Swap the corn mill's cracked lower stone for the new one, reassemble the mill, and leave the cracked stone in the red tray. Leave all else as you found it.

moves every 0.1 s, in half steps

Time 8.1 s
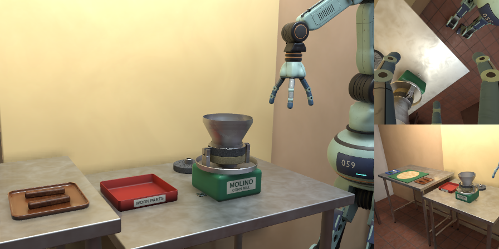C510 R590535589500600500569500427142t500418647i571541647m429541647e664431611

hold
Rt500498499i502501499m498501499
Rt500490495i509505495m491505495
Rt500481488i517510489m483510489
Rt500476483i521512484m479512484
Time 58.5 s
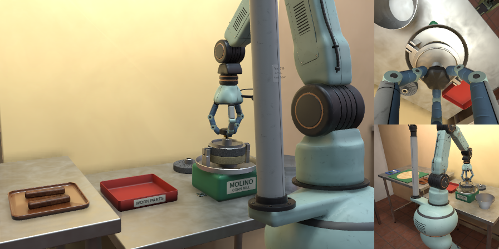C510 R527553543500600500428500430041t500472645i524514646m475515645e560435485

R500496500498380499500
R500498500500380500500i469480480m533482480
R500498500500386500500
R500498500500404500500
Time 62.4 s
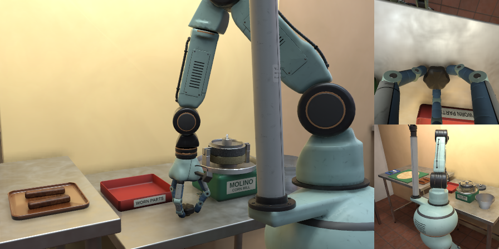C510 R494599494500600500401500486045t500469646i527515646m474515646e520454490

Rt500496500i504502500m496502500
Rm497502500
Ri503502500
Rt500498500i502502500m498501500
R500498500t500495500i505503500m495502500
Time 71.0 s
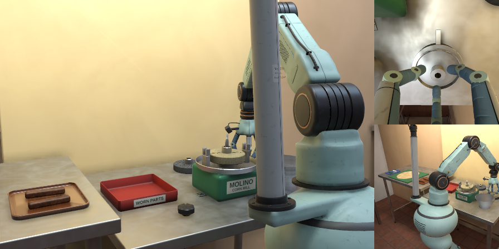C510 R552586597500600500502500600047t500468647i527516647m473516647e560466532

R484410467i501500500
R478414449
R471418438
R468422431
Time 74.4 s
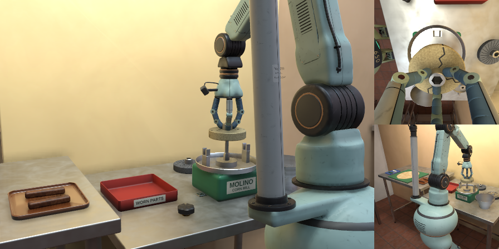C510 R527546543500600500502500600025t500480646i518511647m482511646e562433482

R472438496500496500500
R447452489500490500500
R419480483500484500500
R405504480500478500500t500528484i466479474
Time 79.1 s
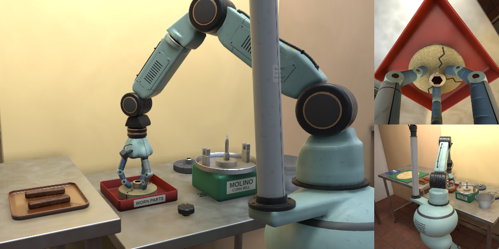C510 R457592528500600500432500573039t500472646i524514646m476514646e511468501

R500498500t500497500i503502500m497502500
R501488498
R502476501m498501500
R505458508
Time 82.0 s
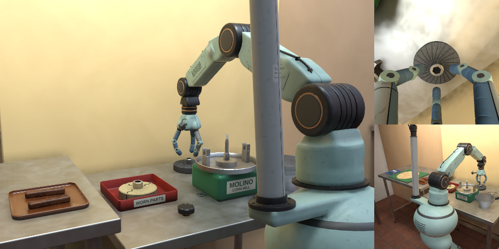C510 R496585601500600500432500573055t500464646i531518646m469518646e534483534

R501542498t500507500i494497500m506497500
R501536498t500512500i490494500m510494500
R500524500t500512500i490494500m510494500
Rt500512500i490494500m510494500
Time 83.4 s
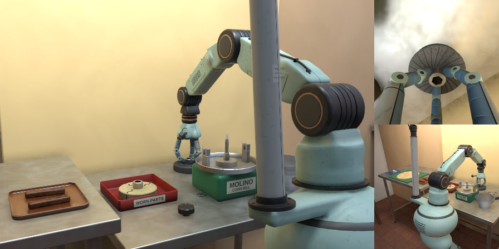C510 R497594601500600500432500573025t500480645i519511646m482510646e533487535

R501432498
R505402493
R508388484
R514390473
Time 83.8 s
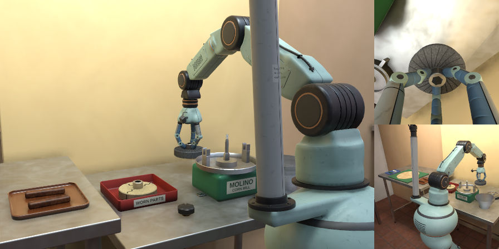C510 R497578600500600500432500573025t500480645i518511646m482510646e536476530

R520394463
R526402452
R531412439
R536422430
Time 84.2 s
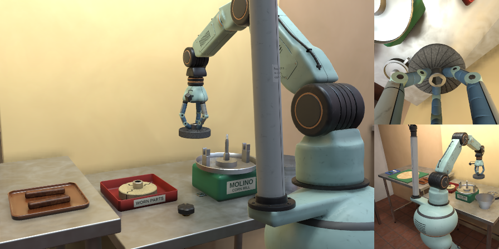C510 R503555589500600500432499573025t500480645i518511646m482510646e542459519

R541432423
R545444416
R547456411
R549466407
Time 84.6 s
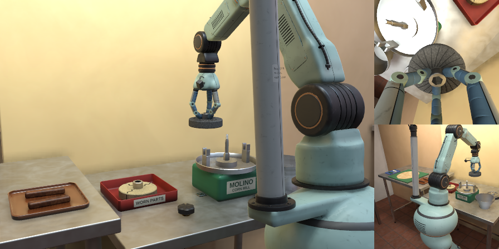C510 R512544571500600501432499573025t500480645i518511646m482510646e551444502

R549476407498498499500
R549484405
R549494407
R543502418
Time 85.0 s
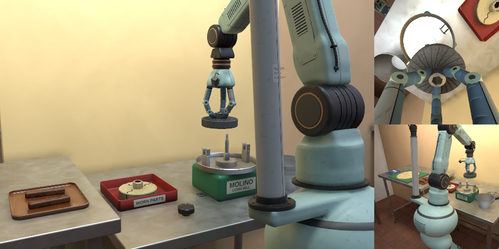C510 R522541554500600501431499573025t500480645i518511646m482510646e560435486

R529510443
R515512469
R506506489
Rt500525486i469480477m531484478
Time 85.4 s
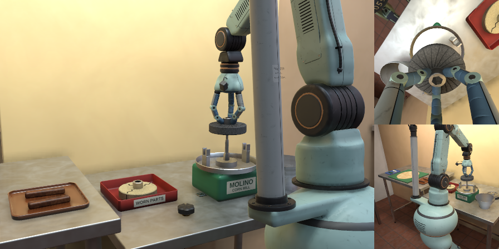C510 R527544543500600500431500573025t500480645i518511646m482510646e563433480

hold
R500496500
R500498500
R500504500
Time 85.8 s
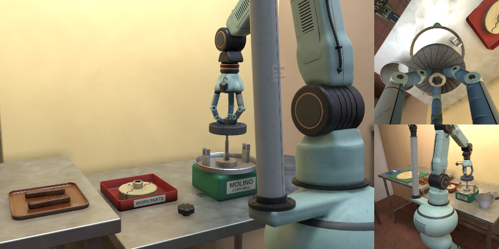C510 R527544543500600500431500573025t500480645i519511646m482510646e563433480

R500510500500502500500
R500520500
R500530500500502500500
R501538498
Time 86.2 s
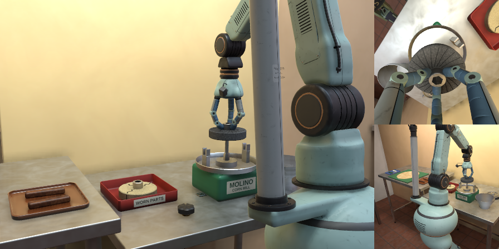C510 R527549543500600500432500574025t500480645i519511646m482510646e561434483

R501542498
R500544500
R500542500
R501534498
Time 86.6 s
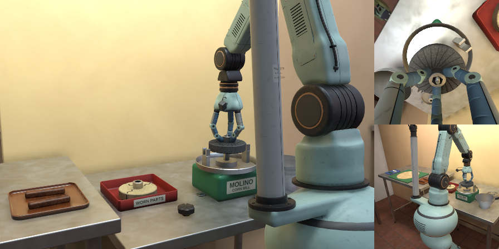C510 R527560543500600500433500574025t500480645i519511646m483510646e558436489

R501524498
R501518498
R503516499
R503516499
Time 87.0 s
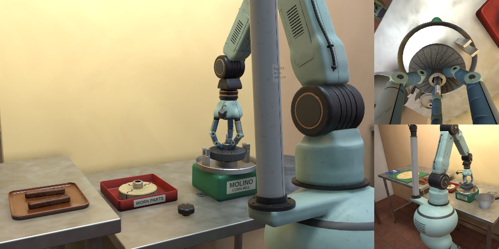C510 R527565543500600500433500574025t500480645i519511646m483510646e556438493

R501514498
R501506498
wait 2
R500496500
hold
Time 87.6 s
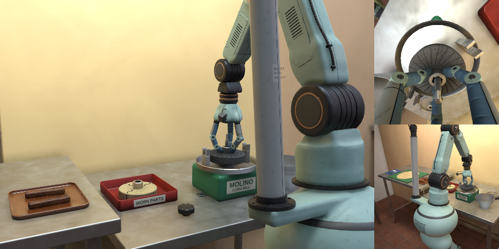C510 R527568543500600500433500574025t500480645i519511646m483510645e555439494

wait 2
R500500500t500515493i479487488m519489489
Rt500503499i496498499m504498499
Rt500498500i501501500m499501500
Rt500497500i503502500m497502500
Rt500495500i505503500m495503500
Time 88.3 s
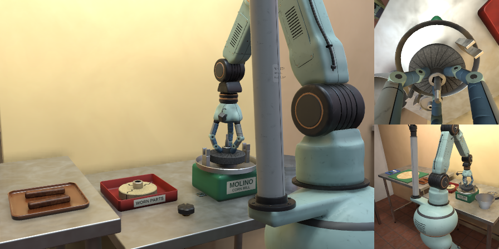C510 R527567543500600500433500574031t500477646i521512646m480512646e555439494

Rt500494500i505503500m494503500
Ri505503500
Ri504503501
R500496500t500496501i506504501m495503501
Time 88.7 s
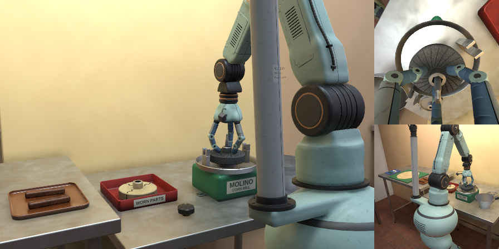C510 R527567543500600500433500574042t500471646i526515646m475514646e555439494

R501484498i506504501m494503501
R502462501t500497500i502501500m497502500
R502432501i499499500m500501500
R502414505500502500500m501499500
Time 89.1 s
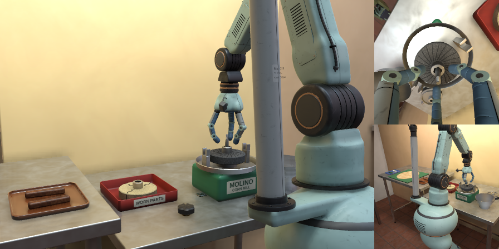C510 R528559543500600500432500574050t500468646i530517647m471517646e558436489

R505416515500504500500i498499500m501499500
R514436533500508500500t500496500i502501500m497501500
R529468562500516500500m497502500
R539502585498526499500
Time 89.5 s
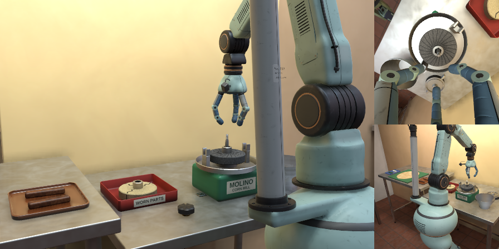C510 R532546553499600500440500580054t500464646i530517647m469517647e562434485

R541526592501532498500
R542540590501536498500
R541548587500538500500
R541554587502538501500
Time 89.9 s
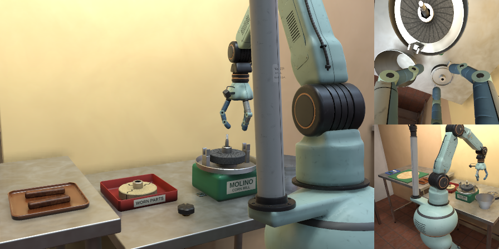C510 R541554572500600499463501593055t500464646i531518647m469518647e560441502

R538560582503536499500
R537564579503536499500
R536570577503538499500
R533574572503536499500
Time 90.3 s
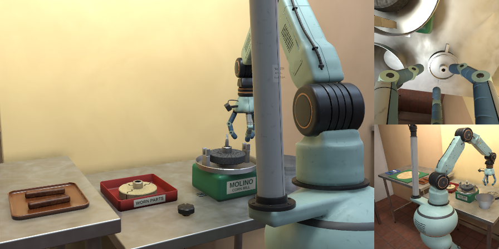C510 R549568589500600499490501600056t500464646i531518647m469518647e560453519

R529576562503530499500
R522572546502522501500
R510556525502512501500
R503534510
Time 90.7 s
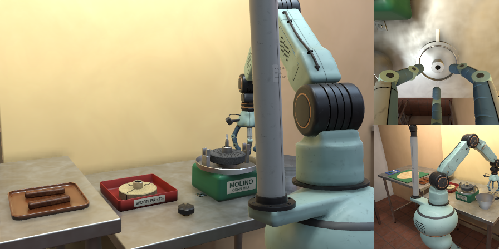C510 R553581598500600499504501600056t500464646i531518647m469518647e561464530

R499514502503502499500
R500504500
R500500500500500500500
hold
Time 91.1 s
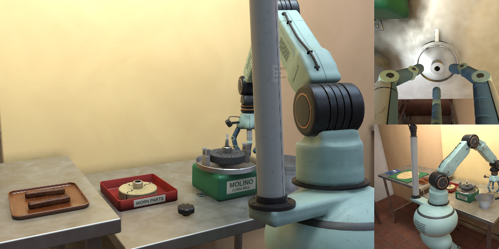C510 R553583598500600500504500600056t500464646i531518647m469518647e561465531

hold
R500510500
R498520499
R498534499
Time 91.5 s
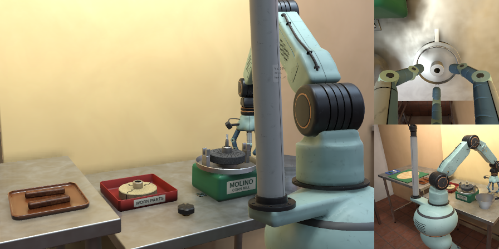C510 R553586598500600500504500600056t500464646i531518647m469518647e561466532

R500542500t500506500i495497500m505497500
R500536500t500512500i489494500m510494500
R500526500t500512500m510494500
Rt500512500i489494500m511494500
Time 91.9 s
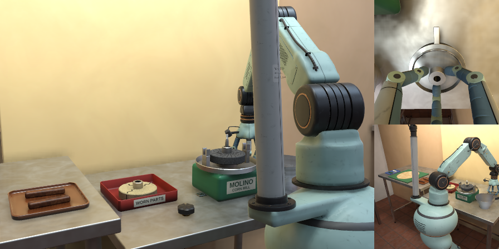C510 R553593598500600500504500600034t500476646i522512647m478513647e560470535

Rt500511500i490494500m511494500
Rt500505497i491495495m508495496
R500502500t500515490i478487485m518489487
Rt500522486i470482478m526485480
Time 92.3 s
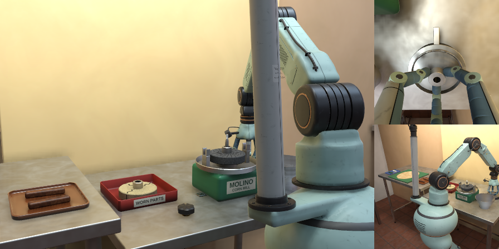C510 R552593598500600500504500600026t500479645i519511646m483510645e560471535

Rt500520489i473484482m523487484
Rt500517492i477486486m519489488
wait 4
R501496498
hold
Rt500518491i476485484m521489487
Rt500517491i477485485m520489488
Rt500518491i476485484m521489487
R500494500t500522488i472482480m526486483
R500482500t500525486i469481476m528484479
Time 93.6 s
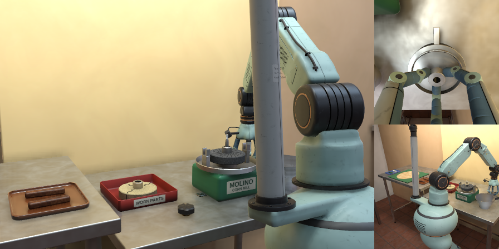C510 R553593598500600500504500600025t500479645i519511646m483510645e560471535

R500464500
R499434497m528485480
R498404493
R494390487
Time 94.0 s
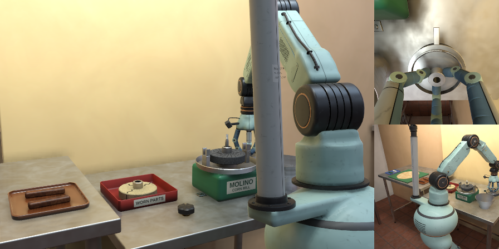C510 R552581597500600500504500600025t500479645i519511646m483510645e561464530

R489392477
R484396467
R481400459
R476408449
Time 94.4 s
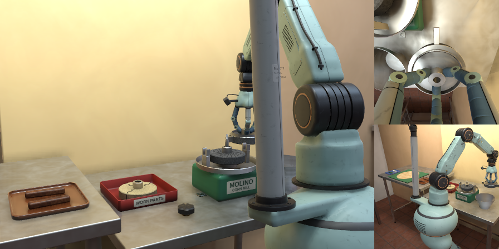C510 R549559591500600500504500600025t500479645i519511646m483510645e561451517

R471416438
R467428428
R463438421t500524486i469480476
R459450413
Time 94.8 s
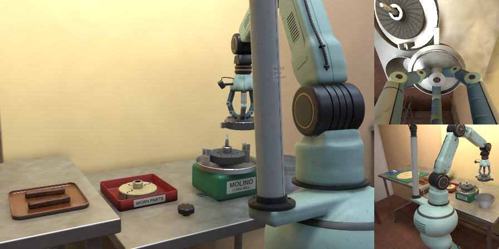C510 R542544576500600500504500600025t500479645i519511646m483510645e561441501

R458460410
R457472408
R457482408
R458496410
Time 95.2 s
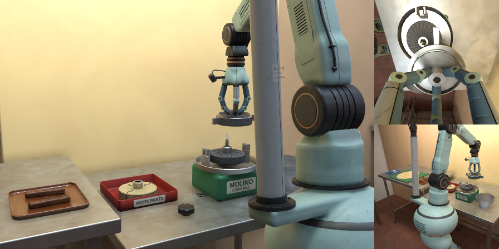C510 R533539556500600500504500600025t500479645i519511646m483510645e562434485

R463506421
R475514446
R486516474499498502500
R496510492
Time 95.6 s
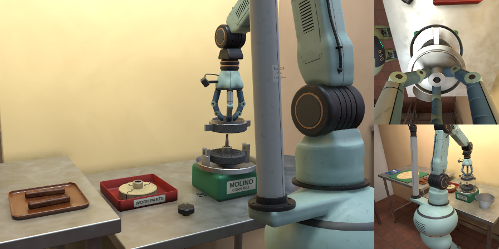C510 R527542543500600500504500600025t500479645i519511646m483510645e563433480

hold
hold
hold
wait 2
R500496500
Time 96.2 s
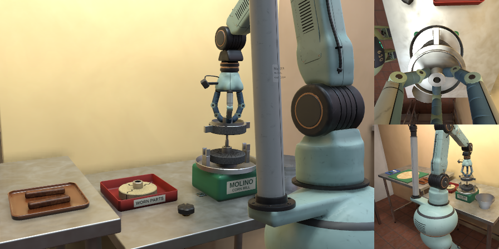C510 R527543543500600500504500600025t500479645i519511646m483510645e563433480

hold
Ri469479476m527485481
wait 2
R499502497500502500500
R499510497
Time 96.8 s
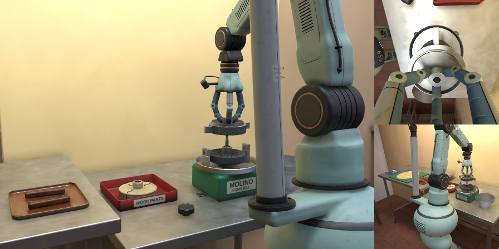C510 R527544543500600500504500600025t500479645i519511646m483510645e563433480

R501522498500502500500
R500530500500502500500
R500534500
R500534500
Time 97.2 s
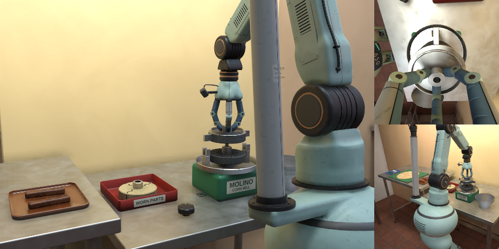C510 R527551543500600500505500600025t500479645i519511646m483510645e561434484

R501528498
R501520498
R501516498
R500516500
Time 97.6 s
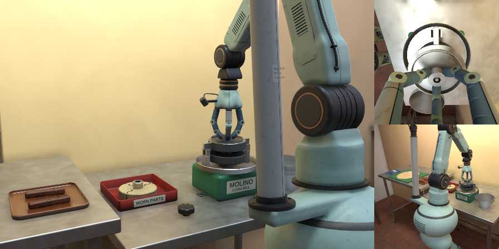C510 R527557543500600500505500600025t500479645i519511646m483510645e559436488

R500514500
R500510500
R501504498
hold
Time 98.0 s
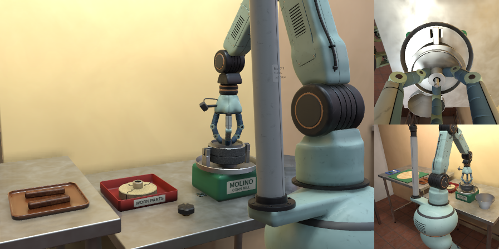C510 R527561543500600500505500600025t500479645i519511646m483510645e558437490

hold
R500502500t500513494i483488490m515492492
Rt500500501i499500500m501500500
Rt500498500i502501500m498501500
Rt500496500i503502500m497502500
Ri503501500m497502500
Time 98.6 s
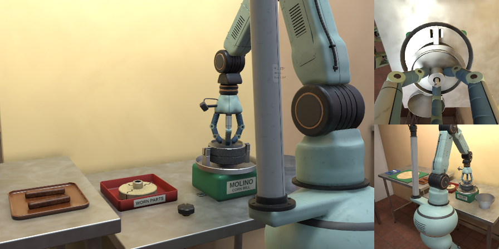C510 R527561543500600500505500600030t500476646i521512646m481511645e558437490

Rm498501500
Ri503501501
hold
R500494500t500496500i508504501m495503500
R500480500t500495501i509505501m494503501
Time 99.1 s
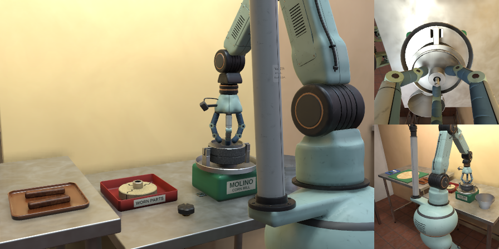C510 R527560543500600500505500600040t500472646i526514646m477513645e558437490

R500456500t500495501i506504501m495503501
R499430497i501501500m497502501
R487428483500492500500t500489500i507504500m491506500
R470446459500478500500t500490500m491505500
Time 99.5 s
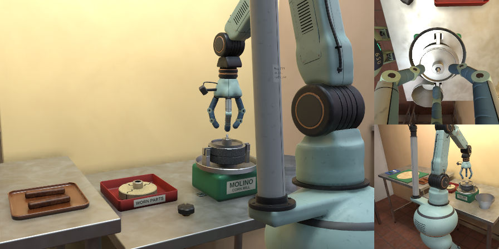C510 R525547540500600500501500600056t500463646i532518647m469518646e562434482

R457472437501462498500
R449502424498446499500
R443524417498432499500
R444538420498426499500
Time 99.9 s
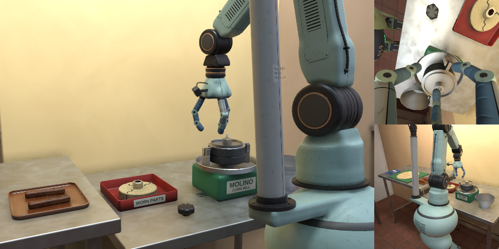C510 R514548524501600501459500591066t500459646i536520647m465520646e564432476

R445548423497424501500
R449556424497422501500
R451560429497422501500
R454568432497422501500
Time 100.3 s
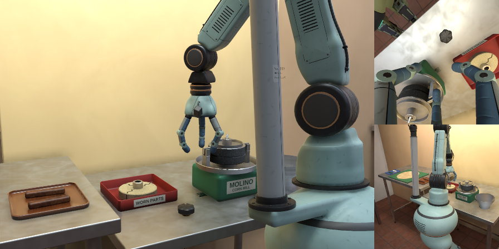C510 R503560508501600500416501554066t500459646i536520647m465520646e557434479

R459576438497424501500
R461582443499424502500
R468586452499432502500
R475588463497444501500
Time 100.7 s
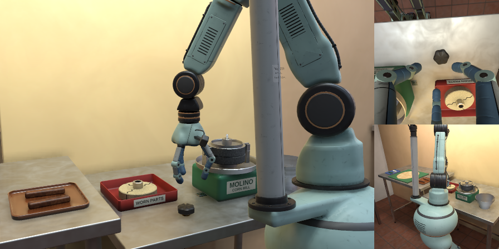C510 R496575498501600501400501509066t500459646i536520647m465520646e541440483

R485576477497462501500
R493552489499480502500
R499530496499492502500
hold
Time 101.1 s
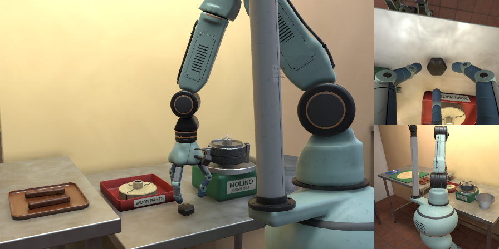C510 R494588494500600500401500489066t500459646i536520647m465520646e529446487

R500502500
hold
hold
R502508501
R503520499
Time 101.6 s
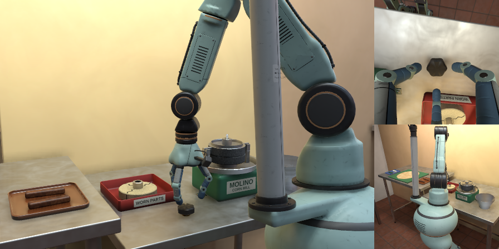C510 R494589494500600500401500489066t500459646i536520647m465520646e529447487

R503532497
R501540498t500506500i495497500m505497500
R501536498t500512500i489494500m510494500
R500524500t500512500i489494500m510494500
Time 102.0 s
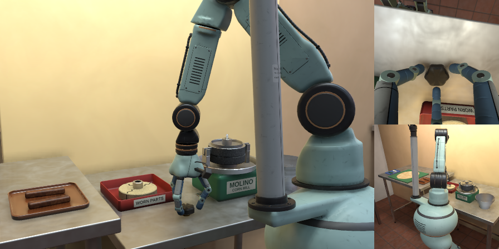C510 R495597494500600500401500489050t500468646i529517647m471517646e523452489

R500512500t500511500i489494500m510494500
Rt500503499i496498499m504498499
Rt500512495i483490492m517490493
Rt500523489i471483483m529483483
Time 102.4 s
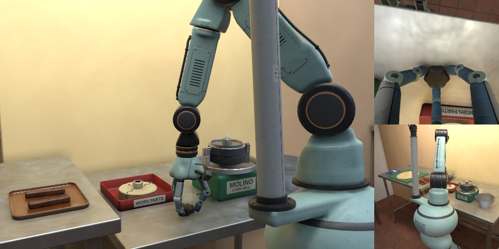C510 R495598494500600500401500489042t500472646i525514646m474515646e521453490

Rt500527486i466481478m534481478
hold
Rt500526487m533481479
hold
Rt500525488
hold
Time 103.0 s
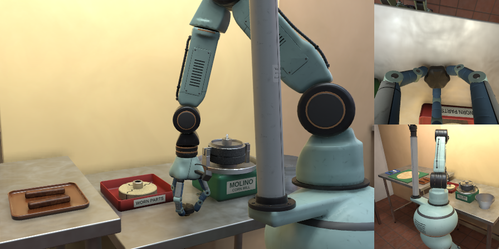C510 R495598494500600500401500489041t500473645i525514646m475515646e521453490

R500496500
R500486500500498500500
R501472503
R505446508500490500500
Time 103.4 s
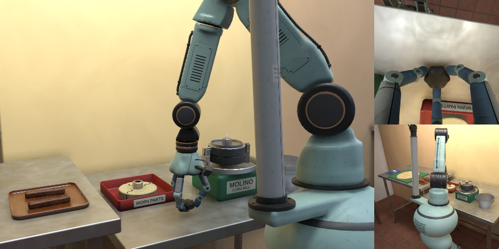C510 R495593494500600500401500488041t500473645i525514646m475515646e524451489

R511424517500480500500
R518414528500464500500
R525414537500448500500
R532418548500436500500
